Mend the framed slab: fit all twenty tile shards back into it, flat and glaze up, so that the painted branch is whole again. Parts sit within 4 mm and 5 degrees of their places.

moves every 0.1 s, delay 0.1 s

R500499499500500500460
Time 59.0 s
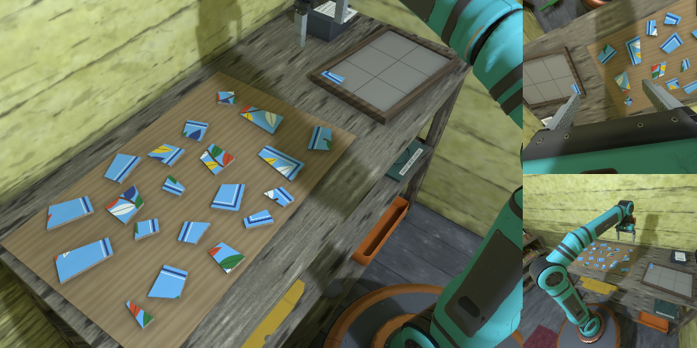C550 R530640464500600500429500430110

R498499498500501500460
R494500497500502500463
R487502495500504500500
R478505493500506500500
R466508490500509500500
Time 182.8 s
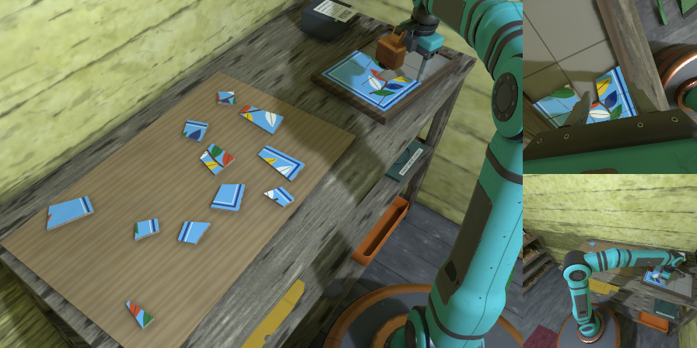C550 R599701512500600500558500418066

R449484482500524500500
R437486478500530500500
R429487476500534500500
R424490474500536500500
R422491473500537501500
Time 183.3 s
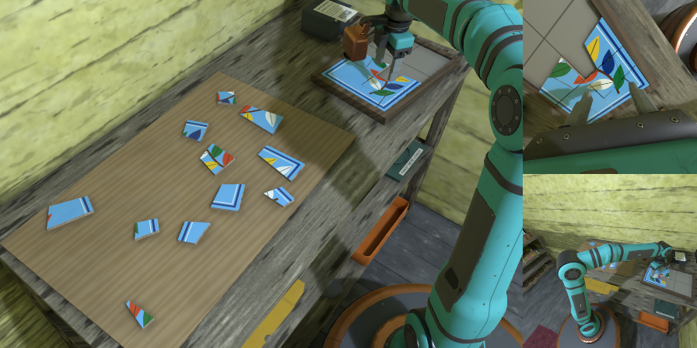C550 R578695505500600500526500403066

R421493473500538501500
R421495473500538501500
R420497473500538501500
R420498472500538501500
R420499472500538501500
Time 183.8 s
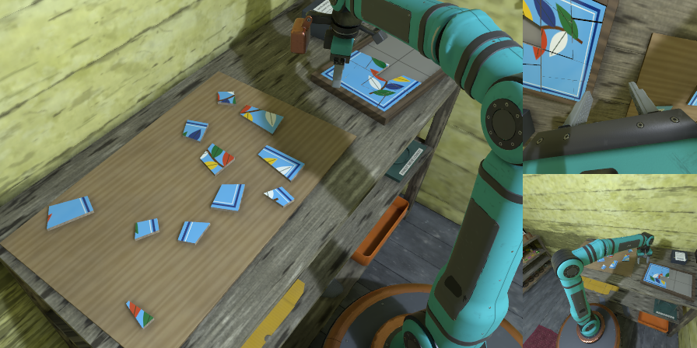C550 R545692495501600500472500404066

R420500472500538501500
R420501473500538501500
R420502473500538501500
R420503473500538500500
R420505473500538500500
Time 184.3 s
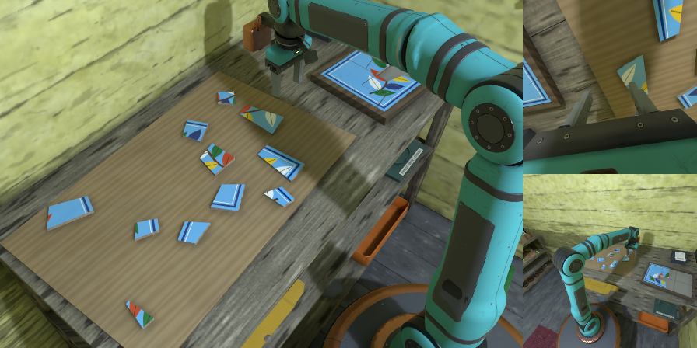C550 R509693482500600500422500437066

R421506473500538501500
R422509473500537501500
R425510474500536501500
R430513476500534501500
R438515479500530501500
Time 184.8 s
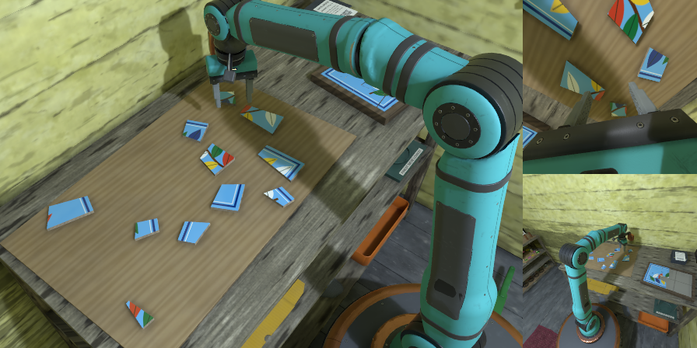C550 R480696472500600500402500481066

R448516482500525501500
R462516487500518500500
R476516491500512500500
R487512495500507500500
R495508498
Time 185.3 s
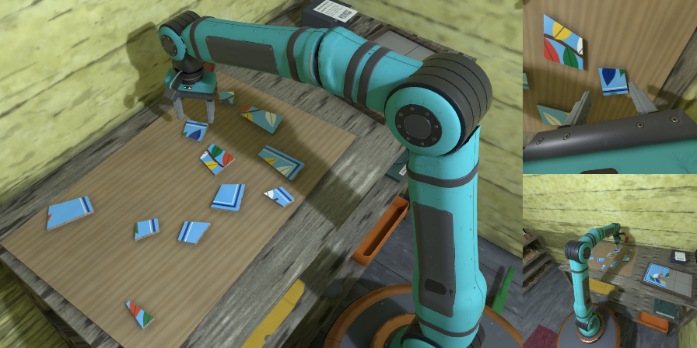C550 R459703465501600500401501515066

hold
R500501499
hold
hold
hold
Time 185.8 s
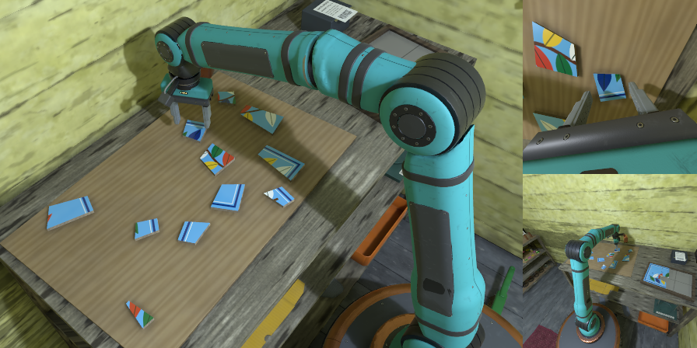C550 R457705465500600500402500518066

hold
hold
R502499500
R502499501
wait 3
R501503500
R502508500
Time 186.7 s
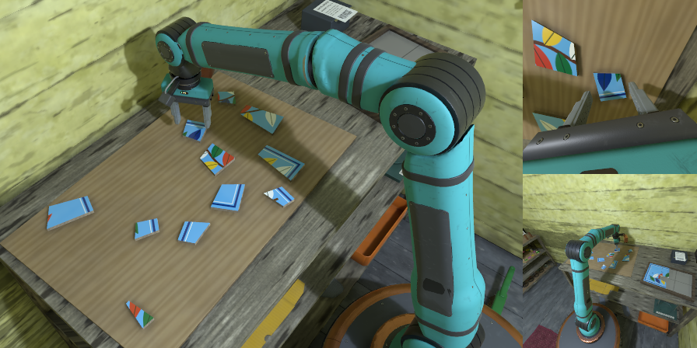C550 R458706465500600500402500518066

R502513500
R502516500
R501514500
R501510500
R501505499
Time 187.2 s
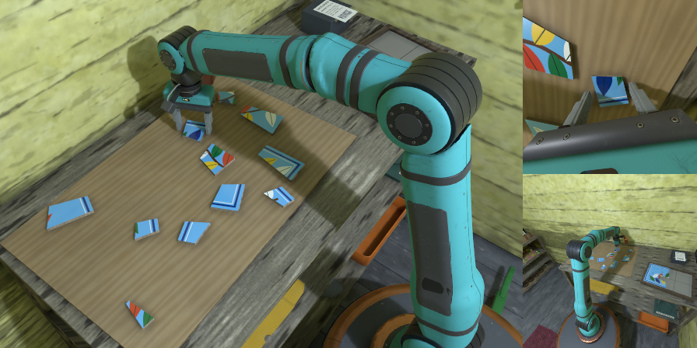C550 R458711465500600500402500518066

hold
hold
hold
R500499500500500501483
hold
